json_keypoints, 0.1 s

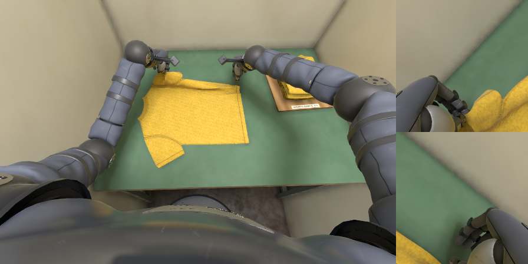R 707 -82 821, 1 0 -100, 99 14 1, 19, tips 15 30 123, 21 64 125, 4 64 125, -13 66 122, -28 69 110. L 637 216 875, 9 0 -100, -99 7 -9, 0, tips 11 -51 120, 21 -55 126, 4 -58 126, -12 -50 122, -28 -52 109. Base. Head 8 63. Camera 113 8 1415, 45 6 -89, 13 -99 0
{"right": {"points": [705.6, -82.6, 941.0, 687.5, -84.9, 820.8, 726.1, -79.6, 821.2], "thumb": [15.3, 30.3, 123.5], "index": [20.7, 64.1, 124.8], "middle": [4.1, 64.4, 124.8], "ring": [-12.5, 66.5, 122.0], "little": [-27.7, 68.8, 109.5]}, "left": {"points": [626.6, 215.3, 994.5, 626.9, 216.3, 874.1, 646.8, 214.9, 875.8], "thumb": [11.0, -50.7, 119.7], "index": [21.0, -55.2, 125.8], "middle": [3.8, -58.5, 126.0], "ring": [-12.4, -49.6, 121.8], "little": [-28.0, -51.9, 109.2]}, "base": [0.0, 0.0, 0.000], "head": [0.133, 1.103]}

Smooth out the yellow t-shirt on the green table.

{"right": {"points": [704.0, -81.5, 940.2, 671.3, -85.7, 822.9, 713.8, -79.9, 818.7], "thumb": [15.4, 27.5, 124.4], "index": [20.7, 65.6, 125.4], "middle": [4.1, 65.5, 125.0], "ring": [-12.5, 67.2, 121.9], "little": [-27.6, 68.6, 109.5]}, "left": {"points": [626.4, 215.3, 994.7, 626.8, 216.4, 874.3, 646.6, 214.9, 876.0], "thumb": [19.0, -72.7, 106.7], "index": [19.4, -35.3, 116.4], "middle": [4.8, -46.6, 120.6], "ring": [-12.4, -50.0, 121.8], "little": [-28.0, -51.8, 109.2]}}
